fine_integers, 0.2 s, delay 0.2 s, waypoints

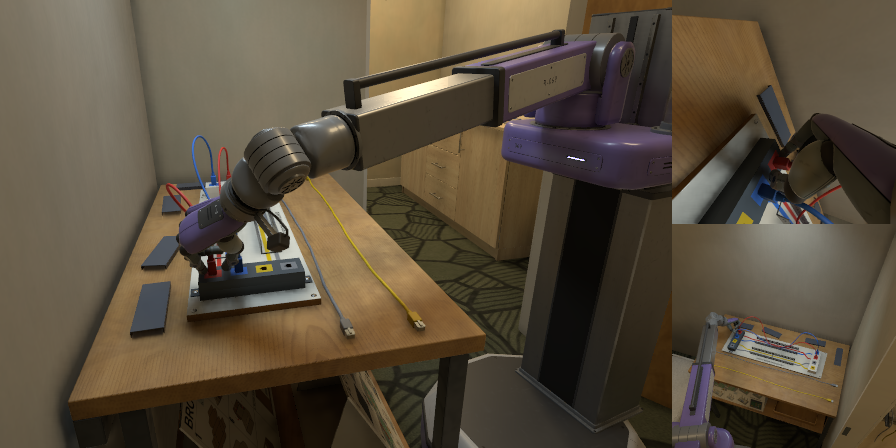R 851 57 46, -18 -55 -82, 98 -20 -8, 5, tips 16 31 122, 15 66 123, 6 36 86, -9 31 78, -18 32 70. Base. Camera 936 709 349, -38 -86 -35, -91 41 0
85055,5692,4649,20897,17520,-7319,531,1560,3061,12166,1523,6603,12272,641,3580,8613,-869,3122,7775,-1802,3198,6972,0,0,0

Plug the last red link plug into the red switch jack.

84965,7926,6649,20904,17527,-7318,648,1501,2967,12175,1510,6576,12266,643,3619,8709,-878,3123,7754,-1791,3407,7423,12,-10,-1
